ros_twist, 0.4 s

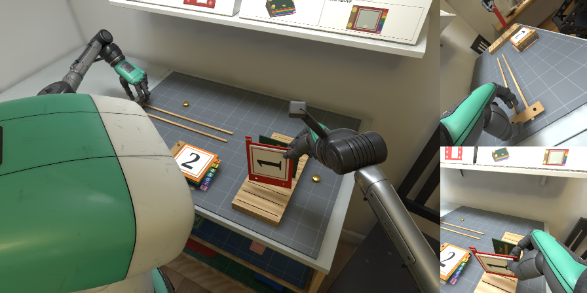R 502 43 195, -23 50 -83, 91 42 0, 0, tips 15 39 123, 17 54 125, 7 45 63, -10 43 56, -22 42 51. L 382 663 52, 0 0 -100, -43 90 0, 35, tips 15 -22 125, 24 -71 126, 6 -72 126, -10 -40 66, -22 -39 60. Base. Camera 142 -237 667, 38 59 -71, 81 -59 -6

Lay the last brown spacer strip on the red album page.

right_twist: {linear: {x: -0.049, y: 0.059, z: 0.066}, angular: {x: 0.20, y: 0.39, z: -0.41}}
right_gripper: {position: 0.000}
right_thumb: {thumb_x: 0.003, thumb_y: -0.002, thumb_z: 0.000}
right_index: {index_x: 0.000, index_y: 0.000, index_z: 0.000}
right_middle: {middle_x: 0.000, middle_y: 0.000, middle_z: 0.000}
right_ring: {ring_x: 0.000, ring_y: 0.000, ring_z: 0.000}
right_little: {little_x: 0.000, little_y: 0.000, little_z: 0.000}
left_twist: {linear: {x: -0.001, y: 0.000, z: -0.060}, angular: {x: 0.00, y: 0.00, z: 0.00}}
left_gripper: {position: 0.034}
left_thumb: {thumb_x: 0.000, thumb_y: -0.005, thumb_z: 0.000}
left_index: {index_x: 0.000, index_y: 0.005, index_z: 0.000}
left_middle: {middle_x: 0.000, middle_y: 0.005, middle_z: 0.000}
left_ring: {ring_x: 0.000, ring_y: 0.000, ring_z: 0.000}
left_little: {little_x: 0.000, little_y: 0.000, little_z: 0.000}
cmd_vel: {linear: {x: 0.000, y: 0.000}, angular: {z: 0.000}}
